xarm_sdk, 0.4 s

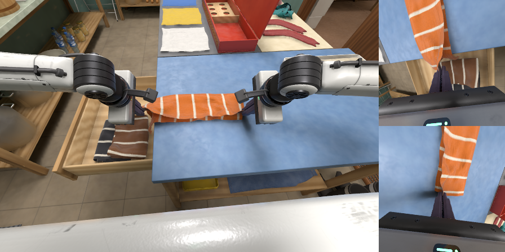R 465 -232 831, 43 -3 -90, 90 -6 43, 2. L 492 131 836, 43 -3 -90, -90 7 -43, 2. Base. Head -5 56. Camera 141 -6 1248, 56 -5 -83, -9 -100 0
right.set_servo_cartesian([465.4, -232.0, 830.8, 154.4, 0.2, 86.0])
right.set_gripper_position(13)
left.set_servo_cartesian([491.6, 131.0, 836.0, -154.3, 0.1, -94.2])
left.set_gripper_position(13)
base.move(0.0, 0.0, 0.0)
head.move(-5.0, 56.0)

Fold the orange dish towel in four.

right.set_servo_cartesian([463.6, -232.0, 828.6, 154.2, 0.2, 86.0])
right.set_gripper_position(16)
left.set_servo_cartesian([489.7, 130.6, 833.7, -154.0, 0.1, -94.3])
left.set_gripper_position(12)
